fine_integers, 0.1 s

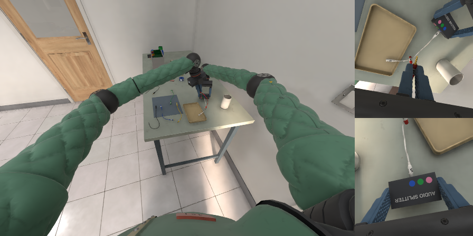R 935 -350 36, -57 9 -82, 16 99 0, 80. L 819 -260 166, 1 -32 -95, 34 -89 30, 7. Camera 148 -15 620, 69 -9 -72, -14 -99 0
93459,-34951,3611,-2037,-25228,-680,7957,81931,-25994,16587,27784,4837,-717,659

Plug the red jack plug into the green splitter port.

93493,-34949,3602,-2039,-25225,-675,6954,79799,-28190,15371,27199,-442,401,0
